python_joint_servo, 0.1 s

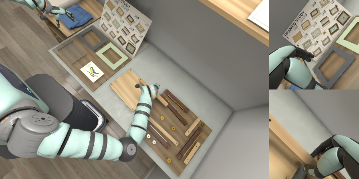R joints 33 60 -40 86 57 -57 55, 540 -386 88, 1 -2 -100, 100 -9 1, 10, tips 13 25 104, 14 56 105, 5 38 53. L joints 64 88 -71 125 73 -59 73, 447 284 246, 0 -1 -100, -99 17 0, 81, tips 13 10 103, 18 -89 104, 3 -89 105. Torso joints 333. Base. Camera 200 -437 871, 32 17 -93, 66 -75 8
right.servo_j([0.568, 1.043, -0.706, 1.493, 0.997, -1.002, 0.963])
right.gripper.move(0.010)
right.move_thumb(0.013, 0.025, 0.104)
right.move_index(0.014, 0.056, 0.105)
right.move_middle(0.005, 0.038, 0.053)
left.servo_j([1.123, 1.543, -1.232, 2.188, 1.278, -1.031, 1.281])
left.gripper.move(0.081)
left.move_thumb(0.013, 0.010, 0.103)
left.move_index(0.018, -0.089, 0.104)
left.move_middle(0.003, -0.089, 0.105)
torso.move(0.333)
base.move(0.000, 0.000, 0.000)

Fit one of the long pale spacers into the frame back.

right.servo_j([0.619, 0.936, -0.722, 1.519, 0.918, -1.137, 1.112])
right.gripper.move(0.000)
right.move_thumb(0.014, 0.035, 0.101)
right.move_index(0.015, 0.046, 0.102)
right.move_middle(0.005, 0.038, 0.052)
left.servo_j([1.122, 1.543, -1.231, 2.188, 1.277, -1.030, 1.281])
